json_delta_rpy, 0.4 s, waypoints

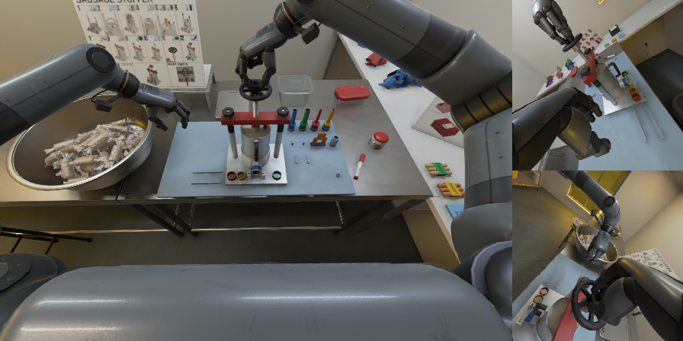R 567 -4 359, 2 3 -100, 13 99 3, 17, tips 16 30 123, 25 62 125, 6 65 123, -14 43 56. L 546 257 234, 0 0 -100, -31 95 0, 42, tips 17 -17 123, 26 -77 124, 6 -76 124, -13 -41 66. Base. Head 0 58. Camera 114 -1 652, 53 0 -85, -1 -100 0

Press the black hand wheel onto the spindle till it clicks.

{"right": {"position": {"x": 2.0, "y": 0.0, "z": 0.0}, "rotation": {"roll": -0.7, "pitch": 0.7, "yaw": 0.2}, "grip": 0.22, "thumb": {"thumb_x": 0.3, "thumb_y": -3.0, "thumb_z": 0.4}, "index": {"index_x": 0.1, "index_y": 2.8, "index_z": 0.1}, "middle": {"middle_x": 0.0, "middle_y": 2.3, "middle_z": -0.1}, "ring": {"ring_x": 0.1, "ring_y": 0.0, "ring_z": -0.1}}, "left": {"position": {"x": 2.7, "y": 1.5, "z": -1.1}, "rotation": {"roll": 0.0, "pitch": 0.8, "yaw": 0.0}, "thumb": {"thumb_x": -0.1, "thumb_y": -0.3, "thumb_z": 0.0}, "index": {"index_x": 0.3, "index_y": -0.5, "index_z": 0.0}, "middle": {"middle_x": 0.0, "middle_y": 0.3, "middle_z": 0.0}, "ring": {"ring_x": -0.2, "ring_y": -0.2, "ring_z": -0.6}}, "base": {"forward": 0.1, "left": 0.0, "turn_left": 0.0}}
